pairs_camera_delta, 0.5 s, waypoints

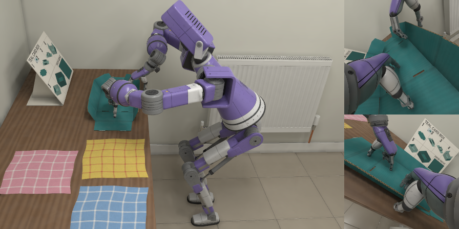R -191 -136 2034, -6 84 53, -100 -2 -8, 52, tips 15 14 125, 21 80 125, 4 80 125, -13 81 122. L -303 -28 1944, -7 84 54, 9 55 -83, 73, tips 15 14 122, 15 -104 124, 6 -43 74, -10 -40 66. Base. Camera 1051, 6 -84 -54

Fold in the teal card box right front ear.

R: position x=-6 y=+1 z=+1 rotation rx=+0.0 ry=+0.0 rz=-0.1 grip=-13 thumb thumb_x=+0 thumb_y=+7 thumb_z=+0 index index_x=+0 index_y=-7 index_z=+0 middle middle_x=+0 middle_y=-7 middle_z=+0 ring ring_x=+0 ring_y=-7 ring_z=+0 | L: position x=+0 y=+13 z=+6 rotation rx=-0.7 ry=+0.4 rz=-0.3 grip=-15 thumb thumb_x=+0 thumb_y=-6 thumb_z=+1 index index_x=+1 index_y=+13 index_z=+3 middle middle_x=+0 middle_y=+0 middle_z=+0 ring ring_x=+0 ring_y=-1 ring_z=-1 | base forward=+0 left=+0 turn_left=+0.0
